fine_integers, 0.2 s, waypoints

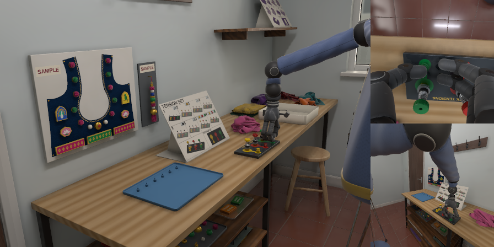R 673 -623 36, 0 0 -100, -3 100 0, 18, tips 0 -21 156, 15 20 160, -15 20 160. Camera 3 915 581, 61 -75 -26, -78 -62 -4
67305,-62289,3563,-480,31378,-35,1810,0,-2072,15641,1517,2011,15999,-1517,1965,15984

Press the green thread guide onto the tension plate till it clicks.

67284,-62170,2516,-501,31405,71,1843,0,-2125,15871,1517,2023,15991,-1517,1978,15976
